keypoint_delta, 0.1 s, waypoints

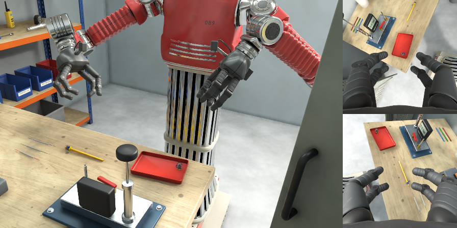R -246 371 800, 39 73 -56, -66 -20 -73, 60, tips 18 -43 145, 18 33 134, -18 33 134, -18 -33 134. L 117 328 718, -57 79 -24, -2 28 96, 61, tips 18 43 147, 18 -34 147, -18 -34 147, -18 34 147. Camera 537, 2 46 89, 100 -5 0

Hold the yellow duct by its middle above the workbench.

R518514472464520501490519520t500513486i500495497m500495497r500505497 L473525472517504507503520537t500488500i500507500m500507500r500493500
